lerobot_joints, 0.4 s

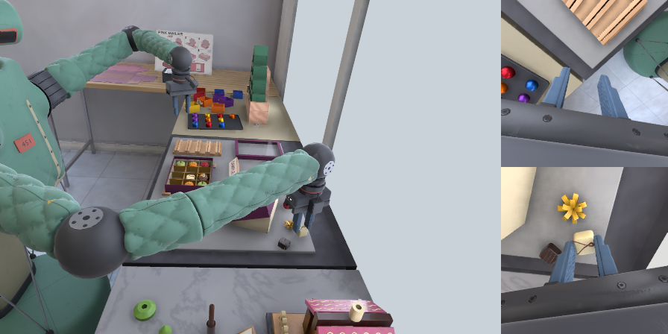R joints 92 35 -86 69 89 -95 -78, 979 -281 869, 1 0 -100, 93 36 1, 27. L joints 125 65 -111 128 -73 90 0, 579 306 960, 0 0 -100, -86 -51 0, 40. Torso joints 473. Base. Camera 745 -923 1428, 10 86 -50, 99 -6 9
{"right_j1.pos": 91.8, "right_j2.pos": 35.4, "right_j3.pos": -85.8, "right_j4.pos": 68.9, "right_j5.pos": 89.0, "right_j6.pos": -94.5, "right_j7.pos": -77.8, "right_grip.pos": 25, "left_j1.pos": 125.2, "left_j2.pos": 65.4, "left_j3.pos": -111.1, "left_j4.pos": 128.0, "left_j5.pos": -72.5, "left_j6.pos": 90.0, "left_j7.pos": 0.4, "left_grip.pos": 37, "t1.pos": 473.1, "forward.pos": 0.0, "left.pos": 0.0, "turn_left.pos": 0.0}

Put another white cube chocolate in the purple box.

{"right_j1.pos": 96.5, "right_j2.pos": 36.3, "right_j3.pos": -84.1, "right_j4.pos": 75.2, "right_j5.pos": 92.0, "right_j6.pos": -100.1, "right_j7.pos": -69.5, "right_grip.pos": 24, "left_j1.pos": 125.1, "left_j2.pos": 65.5, "left_j3.pos": -111.2, "left_j4.pos": 128.1, "left_j5.pos": -72.7, "left_j6.pos": 89.9, "left_j7.pos": 0.4, "left_grip.pos": 37, "t1.pos": 475.7, "forward.pos": 0.0, "left.pos": 0.0, "turn_left.pos": 0.0}
